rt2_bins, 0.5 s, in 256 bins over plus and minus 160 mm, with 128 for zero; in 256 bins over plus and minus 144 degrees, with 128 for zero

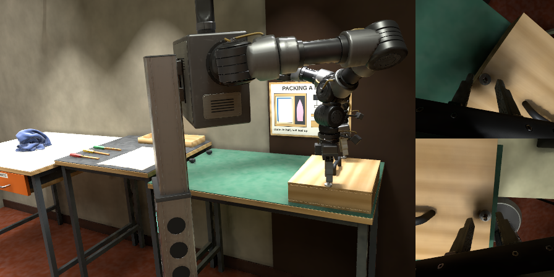R 408 -153 112, 0 0 -100, -45 -89 0, 40. L 626 90 110, 13 -5 -99, -35 -94 0, 40. Base. Camera -198 -1149 535, 19 95 -23, 97 -21 -7

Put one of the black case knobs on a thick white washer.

0 181 176 164 128 128 112 143 101 191 167 129 131 129 162 128 128 128
